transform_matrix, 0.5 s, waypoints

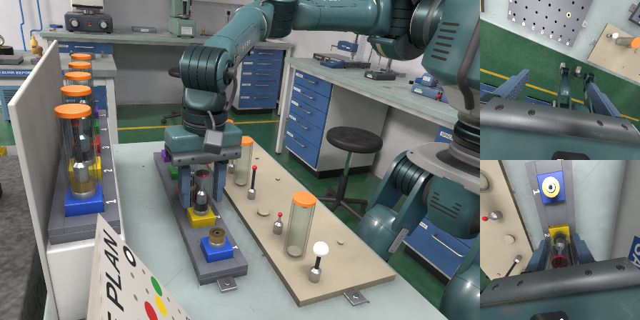R 583 -130 917, 0 0 -100, 100 -7 0, 46. L 370 251 1159, 0 0 -100, 0 -100 0, 110. Base. Camera 794 304 1213, -49 -76 -42, -86 51 8
right matrix: 0.074 0.997 -0.001 0.583 0.997 -0.074 0.003 -0.130 0.003 -0.002 -1.000 0.917; gripper: 0.046
left matrix: 1.000 0.001 0.000 0.370 0.001 -1.000 0.000 0.251 0.000 0.000 -1.000 1.159; gripper: 0.110
base: 0.000 0.000 0.000

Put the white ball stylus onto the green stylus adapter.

right matrix: 0.074 0.997 -0.002 0.582 0.997 -0.074 0.002 -0.129 0.001 -0.002 -1.000 1.013
